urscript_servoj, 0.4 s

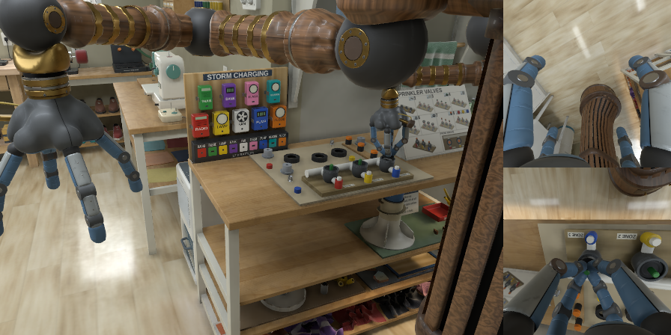R joints 94 74 -108 126 61 -93 11, 432 -504 109, -6 -16 -99, 90 42 -12, 7, tips 0 -13 178, 13 0 178, 0 14 178, -14 0 178. L joints -5 88 84 123 -92 -96 61, 376 624 327, -1 0 -100, 100 -1 -1, 195, tips 0 110 179, 110 0 179, 0 -110 179, -110 0 179. Torso joints 376. Camera -231 768 639, 68 -60 -41, -66 -75 0
servoj([1.6334, 1.2991, -1.8923, 2.2052, 1.0648, -1.6270, 0.1956]) # right
rq_move(246) # right
set_thumb([0.000, -0.013, 0.178]) # right
set_index([0.013, 0.000, 0.178]) # right
set_middle([0.000, 0.014, 0.178]) # right
set_ring([-0.014, 0.000, 0.178]) # right
servoj([-0.0864, 1.5398, 1.4625, 2.1471, -1.6060, -1.6780, 1.0680]) # left
rq_move(0) # left
set_thumb([0.000, 0.110, 0.179]) # left
set_index([0.110, 0.000, 0.179]) # left
set_middle([0.000, -0.110, 0.179]) # left
set_ring([-0.110, 0.000, 0.179]) # left
set_torso([0.376])

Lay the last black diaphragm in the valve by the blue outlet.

servoj([1.6334, 1.2886, -1.9099, 2.1943, 1.0456, -1.6159, 0.1922]) # right
rq_move(255) # right
set_thumb([0.000, -0.005, 0.174]) # right
set_index([0.001, 0.000, 0.171]) # right
set_middle([0.000, 0.003, 0.172]) # right
set_ring([-0.001, 0.000, 0.171]) # right
